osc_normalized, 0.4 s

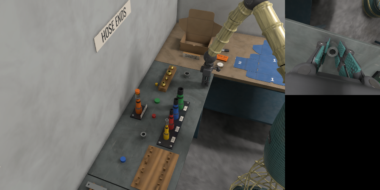R 515 -631 36, 0 1 -100, 14 99 1, 25. Base. Camera 555 838 1388, 20 -66 -72, -97 -25 -4

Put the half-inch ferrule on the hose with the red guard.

[0.129, 0.310, 0.369, 0.003, 0.002, 0.000, 1.00, 0.000, 0.000, 0.000]
